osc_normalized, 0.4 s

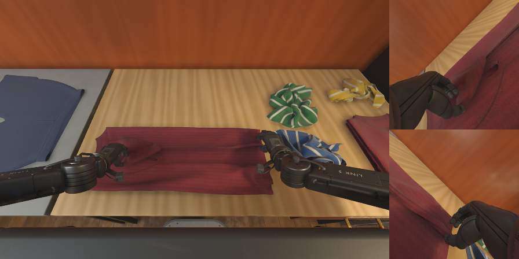R 433 -256 814, 39 0 -92, 92 5 39, 22, tips 12 22 105, 18 57 105, 4 57 106, -11 57 102, -23 59 92. L 362 256 822, 9 0 -100, -99 5 -9, 22, tips 13 -22 105, 17 -57 106, 3 -57 105, -11 -57 102, -23 -59 92. Base. Head 0 56. Camera 123 0 1371, 56 0 -83, 0 -100 0

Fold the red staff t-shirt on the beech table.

[-0.027, -0.007, 0.117, 0.000, 0.001, 0.014, 0.32, 0.005, -0.022, 0.000, 0.000, 0.013, 0.000, 0.000, 0.020, 0.000, 0.000, 0.020, 0.000, 0.000, 0.015, 0.000, 0.019, 0.000, 0.137, -0.001, -0.011, -0.013, 0.32, -0.002, 0.024, 0.000, 0.000, -0.021, 0.000, 0.000, -0.019, 0.000, 0.000, -0.019, 0.000, 0.000, -0.013, 0.000, 0.000, 0.000, 0.000, 0.000, 0.000]
